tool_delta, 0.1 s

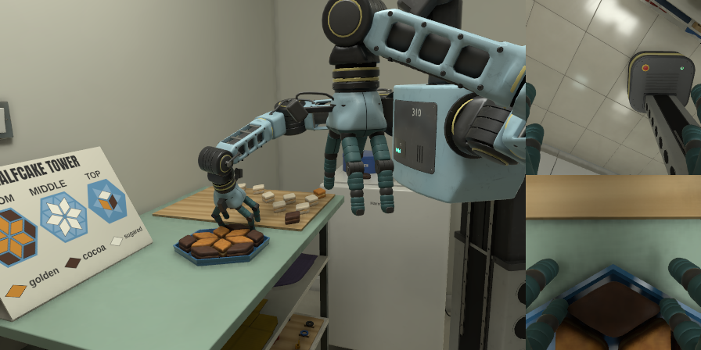R -82 379 1150, 19 87 44, 92 -1 -39, 81, tips 19 -49 131, 19 49 131, -19 46 132, -19 -46 132. L 120 148 565, 0 100 0, -12 0 99, 112, tips 19 66 131, 19 -66 131, -19 -66 131, -19 66 131. Base. Camera 419, -1 21 98, 100 4 0

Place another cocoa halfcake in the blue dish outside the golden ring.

R500500500500500500501t500500500i500500500m500503499r500497499 L500500500 B500500500
